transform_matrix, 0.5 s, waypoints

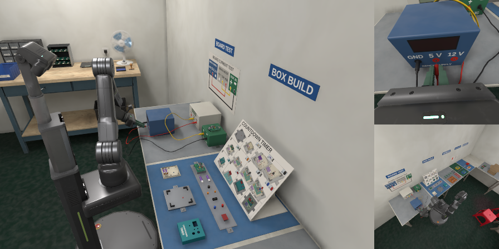R 360 313 901, 78 -21 -58, -25 -97 1, 10. Base. Camera -101 -1027 1715, 45 74 -50, 86 -52 1
matrix: 0.567 -0.253 0.784 0.360 -0.144 -0.967 -0.209 0.313 0.811 0.005 -0.585 0.901; gripper: 0.010
base: 0.000 0.000 0.000

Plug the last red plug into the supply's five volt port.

matrix: 0.566 -0.254 0.784 0.379 -0.146 -0.967 -0.208 0.308 0.811 0.003 -0.584 0.903; gripper: 0.000
base: 0.000 0.000 0.001
